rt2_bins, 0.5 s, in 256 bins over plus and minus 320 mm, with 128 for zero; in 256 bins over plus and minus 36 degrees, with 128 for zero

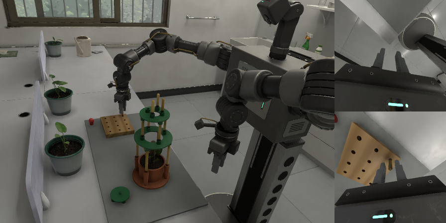R 525 -525 73, -1 0 -100, -63 -77 1, 26. L 390 200 247, 0 0 -100, -87 -50 0, 30. Base. Camera 814 666 773, -38 -78 -49, -92 39 8

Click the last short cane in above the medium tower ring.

0 128 128 128 128 128 128 255 128 128 128 128 128 128 186 128 128 128
